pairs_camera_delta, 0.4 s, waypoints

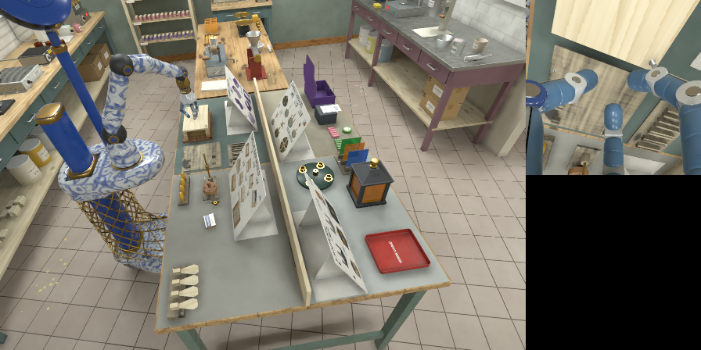R -401 -341 1705, 9 72 69, 100 -7 -5, 31, tips 0 -24 146, 20 11 146, -20 12 146. Base. Camera 1095, -6 -72 -70

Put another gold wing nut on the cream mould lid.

position x=+22 y=+63 z=-134 rotation rx=-2.6 ry=-19.4 rz=-17.5 grip=+3 thumb thumb_x=+0 thumb_y=+0 thumb_z=+0 index index_x=+2 index_y=+1 index_z=+1 middle middle_x=-2 middle_y=+1 middle_z=+1 | base forward=+0 left=+0 turn_left=+0.0
